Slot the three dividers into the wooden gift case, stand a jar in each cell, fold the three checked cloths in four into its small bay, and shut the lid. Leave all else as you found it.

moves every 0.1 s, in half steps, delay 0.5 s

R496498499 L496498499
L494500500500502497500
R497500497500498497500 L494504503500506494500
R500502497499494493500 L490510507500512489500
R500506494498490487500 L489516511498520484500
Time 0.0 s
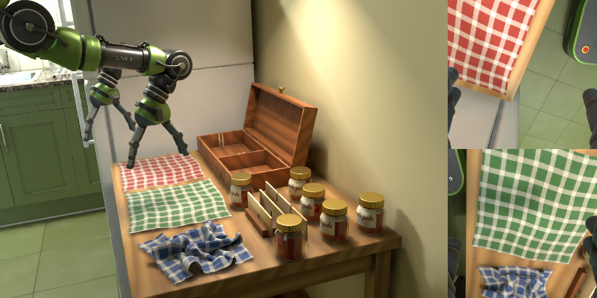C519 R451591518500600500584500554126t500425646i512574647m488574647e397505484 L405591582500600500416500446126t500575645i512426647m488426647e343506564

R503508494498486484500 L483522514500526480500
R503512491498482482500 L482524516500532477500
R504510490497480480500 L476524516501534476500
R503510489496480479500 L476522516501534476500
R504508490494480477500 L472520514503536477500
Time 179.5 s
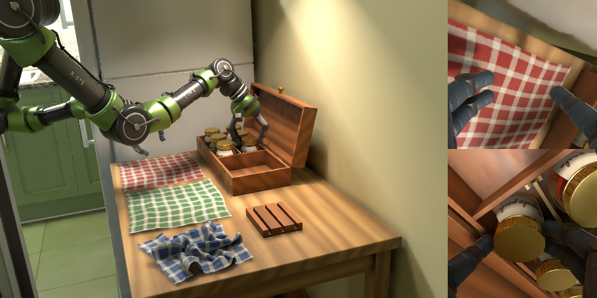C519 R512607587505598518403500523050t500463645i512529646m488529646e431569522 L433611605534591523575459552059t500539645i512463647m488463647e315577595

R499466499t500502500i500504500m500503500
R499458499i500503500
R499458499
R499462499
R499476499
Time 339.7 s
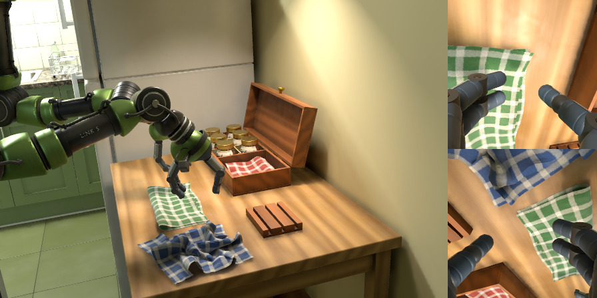C519 R477603489506597522401504509063t500460646i512540647m488540647e382559435 L460608544524597501593477529034t500526646i512475647m488475647e345558550

R492532517 L499520496
R494526509 L499520499
R497522503 L499518499
R497520500 L499516499
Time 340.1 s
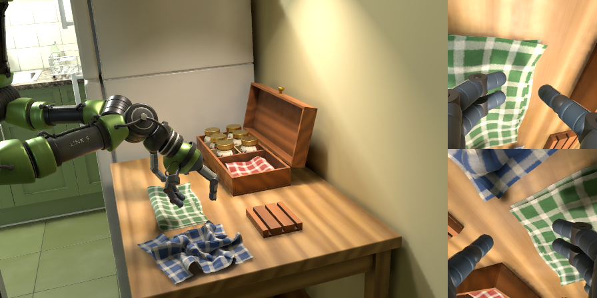C519 R475612496518595525403514517063t500460646i512540647m488540647e380558431 L458614540535593491589469533034t500526646i512475647m488475647e338557551

R500516500 L499512499
R500512500
L499504501
hold
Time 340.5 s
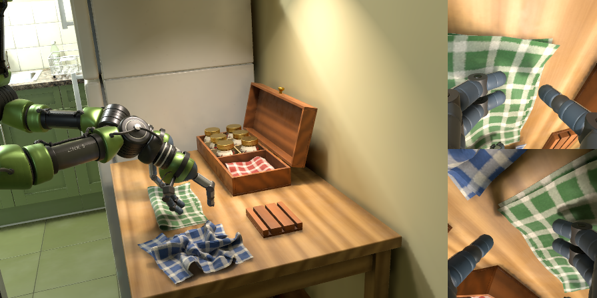C519 R473618499525593527404520521063t500460646i512540647m488540647e380558430 L458618539539591488588467534034t500526646i512475647m488475647e337556551

Rt500499499 L500502500
hold
hold
hold
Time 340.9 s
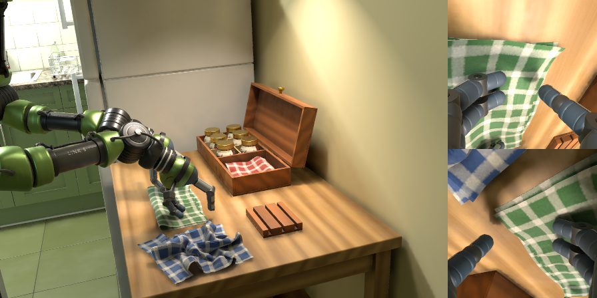C519 R473620500525593527404520521063t500460646i512540647m488540647e380558430 L458621539539591488588467534034t500526646i512475647m488475647e337557551

R499504504501498499500 L496500504
R500504511501496499500 L490500510
R499504518503494500500 L485500513
R499504521503492500500 L482500516i500498501
R497504523503492500500 L480500514
R499502524504492499500i500503501 L478500514
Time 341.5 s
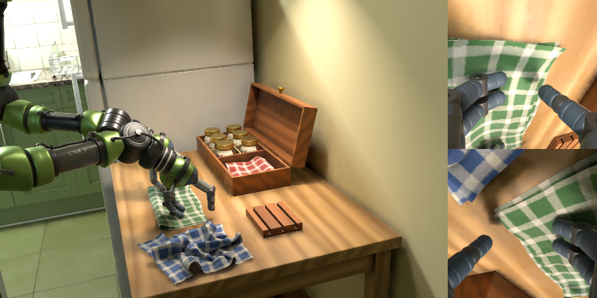C519 R473620500525593527404519521064t500459645i512539646m488540647e381558430 L458621539539591488588467534034t500526646i512476646m488475647e337557551

R497502525504492499500i500504501 L478500514
R499502527504490499500i500505501 L475500514i500497501
R499504527503490500500 L475500514
R499504527504490501500i500505501 L473500513
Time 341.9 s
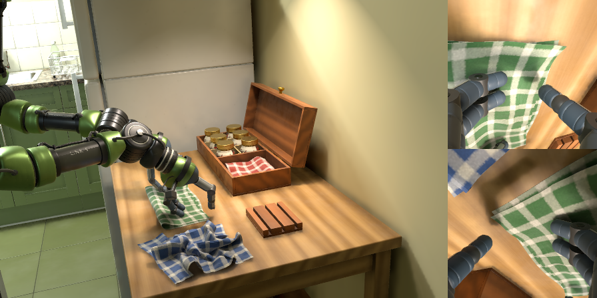C519 R473621502523593529403519518063t500459645i512537646m488540647e381558431 L456621541539591488588467534034t500526646i512476646m488475647e335556551

R498504528504490501500i500505501 L472502512
R498504528506490500500i500506501 L470502510
R499504530506488500500 L470502507
R499504530506488500500i500506501 L469500506i500496500
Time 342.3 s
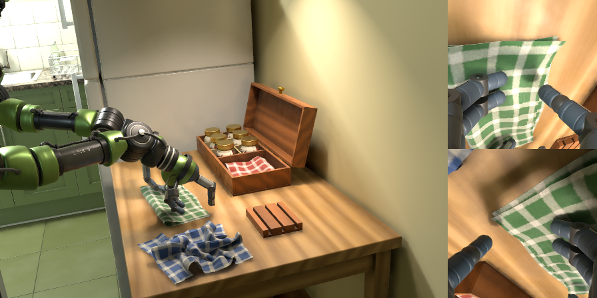C519 R473621507522592532403519513063t500459645i512538646m488540647e382559432 L452621543539591488588467534034t500526646i512476647m488475647e332555550

R499504530506488500500i500506501 L468500505
R498504528504490499500 L469500503
R496504530503488500500 L469502500
R496504530504488501500i500505501 L469500498i500497501
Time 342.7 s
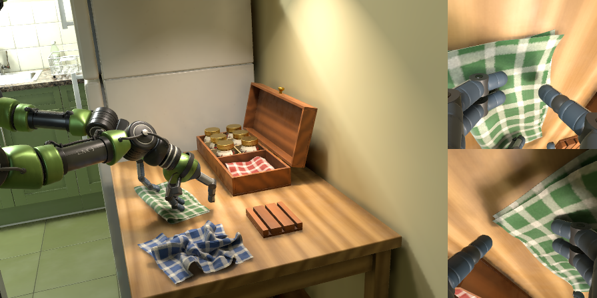C519 R473621511519592535402518508063t500459645i512538646m488540647e384559433 L448621545539591488588467534034t500526646i512476647m488475647e328553549

R498504531506488500500 L466500495
R499504530506488500500 L466500492
R498504528506488500500 L467502488
R498504528504488501500 L470502485
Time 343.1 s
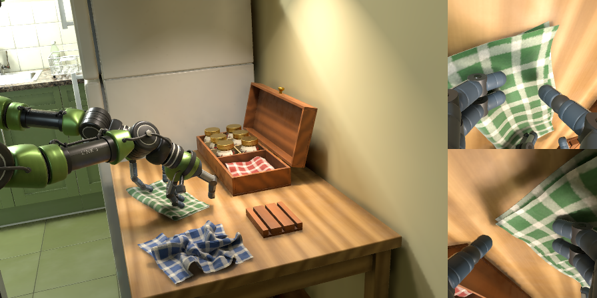C519 R473620516516591538402517501064t500459645i512540646m488540647e386559435 L442621546539591488588467534034t500526646i512475646m488475647e323552549

R497504525504488501500i500503501 L470502482
R499504524506488500500 L473502482i500497501
R499504518 L481500485
Ri500502501
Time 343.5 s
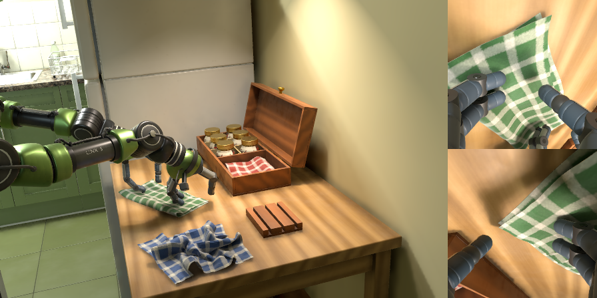C519 R472620521513590541402517495065t500459645i512541647m488540647e387559436 L437621545539591488588467534034t500526646i512474646m488475647e319549550

Ri500501501
hold
L500502500
Ri500500501
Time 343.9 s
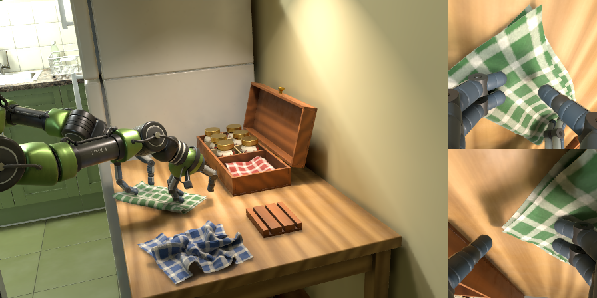C519 R472620525509589544402516488065t500459645i512542647m488540647e389560438 L432621542539591488588467534034t500526646i512475646m488475647e315547554

R500506503500498500500 L496502496
R499506510503494500500 L489502486
R497506517503492500500i500499500 L483502478
R496506521504490501500 L480502472
R496504521504488501500 L481500471i500496502
R497504520504488501500 L483500466i500495502
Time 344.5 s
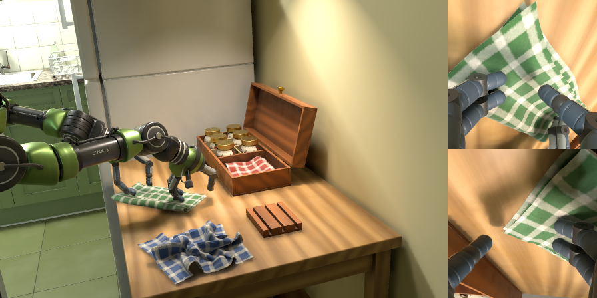C519 R472620526508589545402516487065t500459645i512541647m488540647e390560439 L432621541539591488588467534034t500526646i512475646m488475647e314547556

R497504517506488500500 L485500463
R497504517506490500500 L488500461
R496504516504490501500 L491500461
R496504516504490501500i500502501 L494502460i500494501
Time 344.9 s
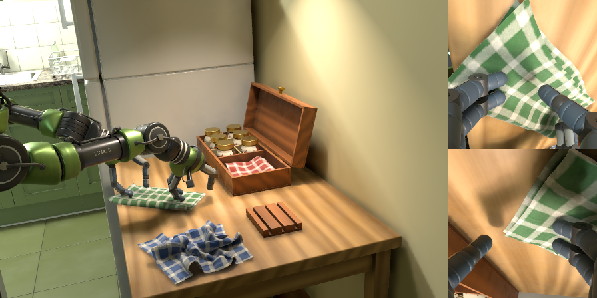C519 R471620528506589546403515484064t500459645i512539647m488540647e391560440 L429621539539591488588467534034t500526646i512476646m488475647e314546560

R496504513504490501500 L497502460
R497504511503490500500 L500502460
R496504510503492500500i500503501 L502502460
R496504510503492500500 L504502459
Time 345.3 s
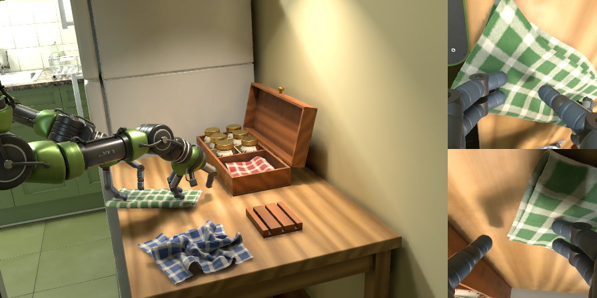C519 R471621531502587549404515477064t500459645i512539646m488540647e392560441 L427621533539591488588467534034t500526646i512476647m488475647e317546570

R496504507504492501500 L505502460
R496504507504492501500 L508502460
L507502467
R497504503
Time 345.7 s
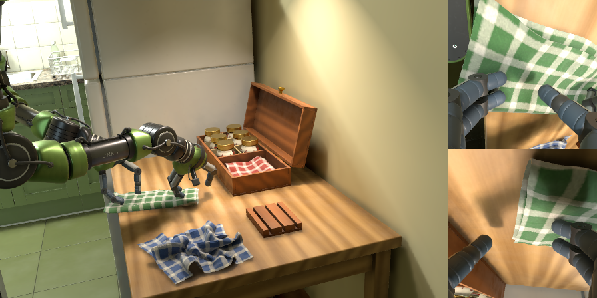C519 R470621534498587550405514472063t500459645i512539646m488540647e393560442 L426621527539591488588467534034t500526646i512475647m488475647e323547576

Ri500503501
hold
hold
hold
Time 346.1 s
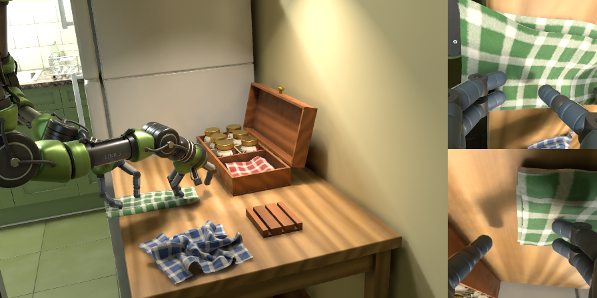C519 R470621535495586551406514468064t500459645i512539647m488540647e394560443 L427621521539591488588467534034t500526646i512475647m488475647e329549578

Ri500503500
hold
L499500499t500501500i500494501
R499500499 L497496497
R499494499500498500500i500503501 L494492497501500499500t500503500i500492500m500497500
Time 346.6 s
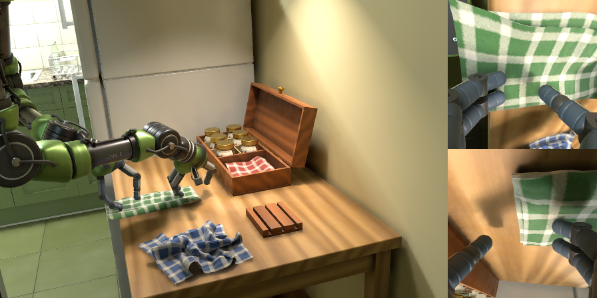C519 R470621535494586552407513467064t500459645i512539646m488540647e394560443 L427621519539591488588467534034t500526646i512475647m488475647e332550577

R499484496 L490486496503498497500i500492500
R499474493i500503501 L483484495508498494500t500504500i500492500m500495500
R500464486i500499500 L477486495513498490500i500499500m500497500
R501458479499500501500 L472490495518498487500t500504500i500500499m500496500
R502454472500498503500i500497499 L469492495521498487500i500502500m500497500
R502450469499498504500 L470492493522498486500t500505500i500499500m500495500
R504450465499500504500 L470492493521498487500
